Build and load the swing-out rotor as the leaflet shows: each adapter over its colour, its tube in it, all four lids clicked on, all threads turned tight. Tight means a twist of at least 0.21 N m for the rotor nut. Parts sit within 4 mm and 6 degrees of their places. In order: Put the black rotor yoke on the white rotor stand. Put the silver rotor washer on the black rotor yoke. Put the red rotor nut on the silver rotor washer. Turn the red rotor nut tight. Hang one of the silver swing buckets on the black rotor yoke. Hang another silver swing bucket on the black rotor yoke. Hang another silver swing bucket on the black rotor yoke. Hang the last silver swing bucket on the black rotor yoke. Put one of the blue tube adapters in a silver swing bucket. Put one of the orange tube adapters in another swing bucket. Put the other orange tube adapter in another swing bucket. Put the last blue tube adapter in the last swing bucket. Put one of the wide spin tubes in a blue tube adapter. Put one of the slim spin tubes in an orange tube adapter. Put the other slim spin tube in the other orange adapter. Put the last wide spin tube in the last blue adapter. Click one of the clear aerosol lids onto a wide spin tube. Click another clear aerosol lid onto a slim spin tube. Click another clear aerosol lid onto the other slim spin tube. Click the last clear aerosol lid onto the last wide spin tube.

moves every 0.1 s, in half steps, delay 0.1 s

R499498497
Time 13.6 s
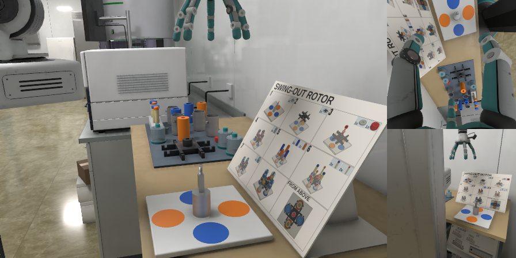C516 R511495441500600500445500583158t500410647i585472647m553573647r447573647l415472647e421392416

B501503500
B503511500
B506522500
B509532500
B512542500
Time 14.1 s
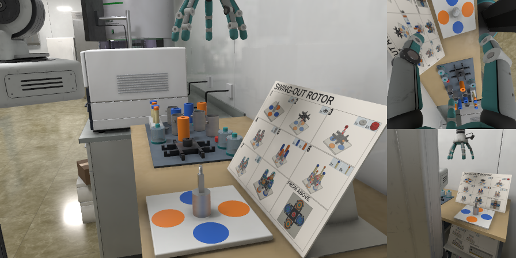C516 R509495446500600500445500583158t500410647i585472647m553573647r447573647l415472647e419392421

B514550500
B516556500
B517560500
B518562500
B518562501
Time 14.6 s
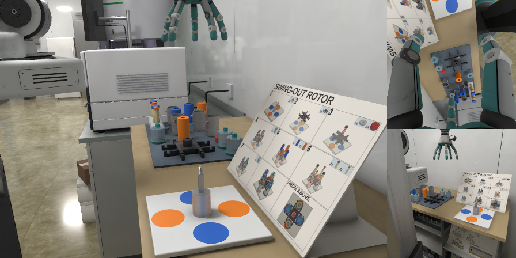C516 R500495476500600500445500583158t500410647i585472647m553573647r447573647l415472647e410392448

B518561501
B517558500
B515553500
B512545500
B510537500
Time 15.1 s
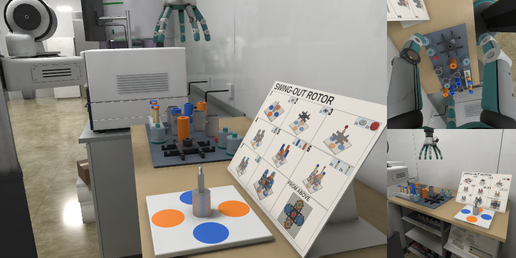C516 R490495509500600500444500583158t500410647i585472647m553573647r447573647l415472647e400392481

B508527500
B505516500
B502506500
hold
hold
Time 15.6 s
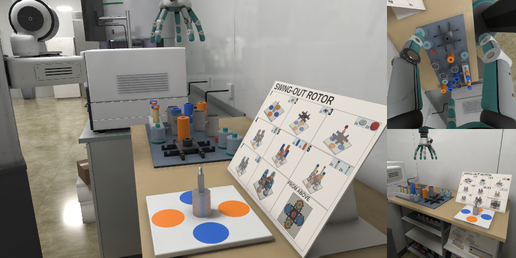C516 R487495518500600500445500583158t500410647i585472647m553573647r447573647l415472647e396392493

hold
hold
hold
hold
hold
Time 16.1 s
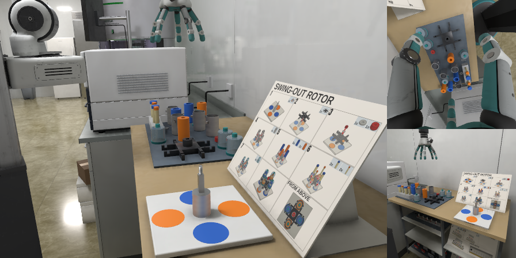C516 R486495518500600500445500583158t500410647i585472647m553573647r447573647l415472647e396392493

R500516494t500502500i498501500m499498500r501498500l502501500
R504534491500502500500t500505500i495502500m497496500r503496500l505502500
R505552489t500509500i492503500m495493500r505493500l508503500
R505564489t500510500i491503500m494492500r506492500l509503500
R505570489500502500500t500510500i490503500m494491500r506491500l510503500
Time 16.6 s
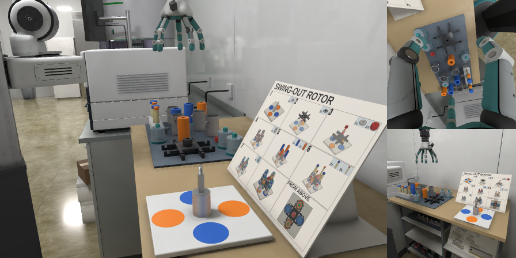C516 R487504516500600500445500584150t500417647i579475647m549567647r451567647l421475647e400393494

R505570489t500507500i490503500m494491500r506491500l510503500
R505570489501502498500t500506500i490503500m494491500r506491500l510503500
R505570489t500505500i490503500m493491500r507491500l510503500
R503570488t500506500i490503500m493491500r507491500l510503500
R503570488500502500500t500507500i490503500m493491500r507491500l510503500
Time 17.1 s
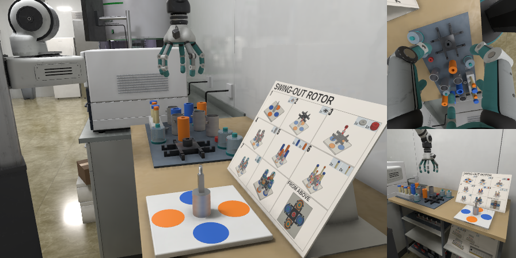C516 R489524514500600500446500584120t500429647i564479647m539553647r461553647l436479647e411396496

R504570491t500508500i489503500m493491500r507491500l511503500
R504570491501502498500t500508500i489504500m493491500r507491500l511504500
R505568489501502498500t500509500i489504500m493491500r507491500l511504500
R505568489t500509500i489504500m493491500r507491500l511504500
R504570491500502500500t500509500i489504500m493490500r507490500l511504500
